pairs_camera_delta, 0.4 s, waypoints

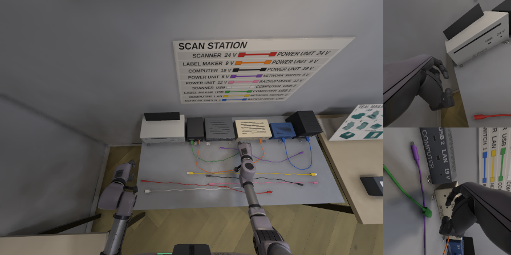R 376 144 894, 59 -1 81, -35 -90 24, 14, tips 16 26 109, 23 67 110, 5 43 74, -11 40 66, -27 37 60. L -334 246 730, -2 31 95, 20 93 -30, 13, tips 16 -27 108, 23 -66 109, 5 -43 74, -11 -40 66, -27 -38 59. Base. Head 0 66. Camera 934, 0 -41 -91

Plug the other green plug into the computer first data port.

R: position x=-14 y=+11 z=+15 rotation rx=+0.0 ry=+0.4 rz=+0.8 grip=-6 thumb thumb_x=+0 thumb_y=+4 thumb_z=+0 index index_x=+0 index_y=-5 index_z=+0 middle middle_x=+0 middle_y=+0 middle_z=+0 ring ring_x=+0 ring_y=+0 ring_z=+0 little little_x=+0 little_y=+0 little_z=+0 | L: position x=+0 y=+0 z=+0 grip=-1 thumb thumb_x=-1 thumb_y=+0 thumb_z=+0 index index_x=+0 index_y=+0 index_z=+0 middle middle_x=+0 middle_y=+0 middle_z=-1 ring ring_x=+0 ring_y=+0 ring_z=+0 little little_x=+0 little_y=+0 little_z=+0
